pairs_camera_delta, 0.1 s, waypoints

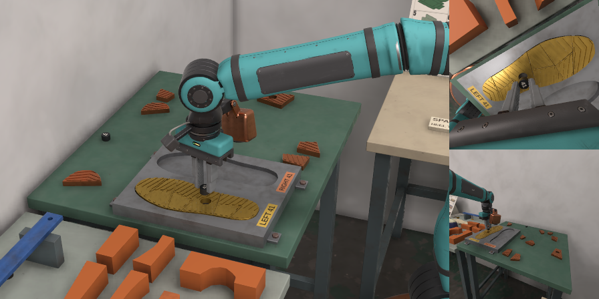R -40 70 1530, 1 85 53, -81 -30 50, 20. Camera 930, -1 -85 -52

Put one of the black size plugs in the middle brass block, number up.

position x=+1 y=+13 z=+6 rotation rx=-0.1 ry=+0.1 rz=-0.1 grip=-20
